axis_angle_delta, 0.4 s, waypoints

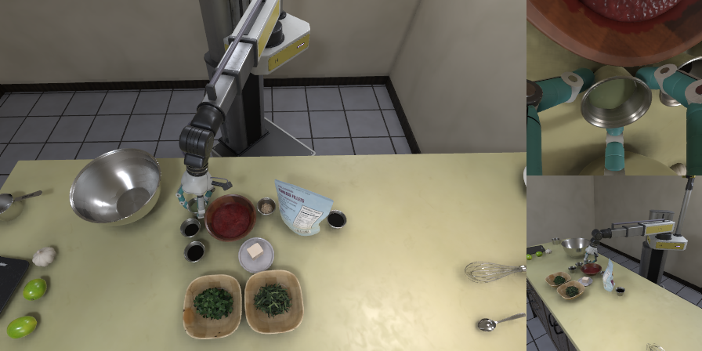R 421 -685 29, 8 -32 -94, 8 -94 33, 44, tips 0 -28 146, 26 15 145, -27 16 146. Camera 855 -802 787, -41 38 -83, 71 71 -2

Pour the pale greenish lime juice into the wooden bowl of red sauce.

position: 0.0 0.0 0.9; rotation: -0.93 -0.36 0.03 0.1; gripper: 2.9; thumb: 0.0 0.8 -0.3; index: -0.8 -0.4 -0.3; middle: 1.0 -0.6 -0.3
